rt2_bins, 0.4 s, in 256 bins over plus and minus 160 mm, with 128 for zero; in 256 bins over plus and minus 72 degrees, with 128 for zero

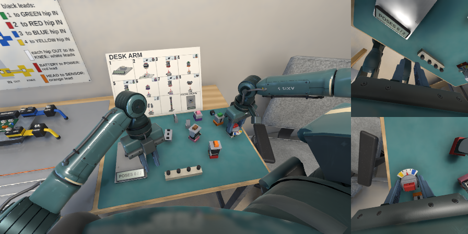R 367 -482 46, 0 -1 -100, 7 100 -1, 43. L 354 -101 104, -32 -1 -95, 7 -100 -1, 24. Base. Head -30 45. Camera 100 -41 563, 61 -35 -71, -50 -87 0

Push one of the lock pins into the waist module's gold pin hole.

0 128 128 128 128 128 128 179 119 106 110 126 152 136 198 128 128 128 128 128
